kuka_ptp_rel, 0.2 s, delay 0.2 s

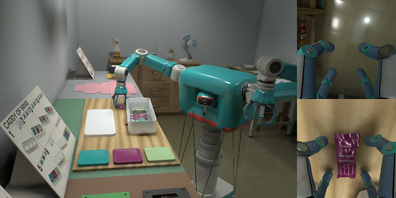R joints 91 93 -90 111 101 -75 -78, 424 -423 809, 0 0 -100, -38 92 0, 82, tips 0 -48 123, 48 0 123, 0 48 123, -47 0 123. L joints 97 110 -66 116 -63 104 -116, 335 443 989, 0 0 -100, -85 -52 0, 57, tips 0 35 123, 35 0 123, 0 -35 123, -35 0 123. Torso joints 283. Base. Camera 1209 865 1323, -59 -75 -30, -80 60 5

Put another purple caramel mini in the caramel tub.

R: PTP_REL {A1 0.17, A2 0.08, A3 0.15, A4 0.00, A5 0.15, A6 -0.28, A7 -0.02}
R: GRIP(81.1)
R: SET_index({index_x -1.9, index_y 0.0, index_z 0.1})
R: SET_middle({middle_x 0.0, middle_y -2.3, middle_z 0.0})
R: SET_ring({ring_x 1.7, ring_y 0.0, ring_z 0.1})
L: GRIP(56.5)
